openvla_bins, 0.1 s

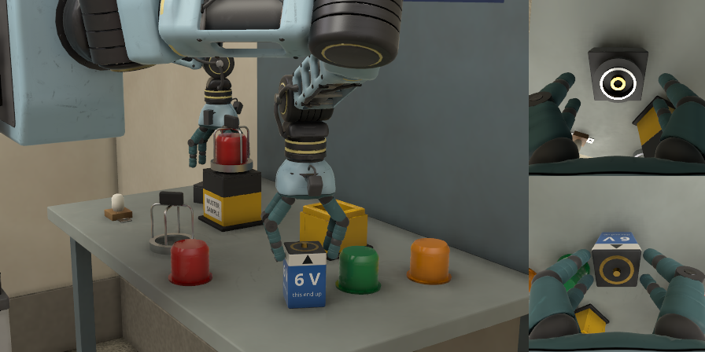R 59 104 1147, 0 97 23, -99 3 -12, 62, tips 19 -39 132, 19 39 132, -19 39 132, -19 -40 132. L -99 -29 1709, 0 97 23, 87 11 -48, 98, tips 19 57 131, 19 -57 131, -19 -57 131, -19 58 131. Base. Camera 453, 0 -97 -23

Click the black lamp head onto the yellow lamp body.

128 128 128 128 128 128 16 128 142 123 128 105 119 128 105 119 128 150 120 128 128 128 128 128 128 226 128 128 128 128 128 128 128 128 128 128 128 128 128 128 128
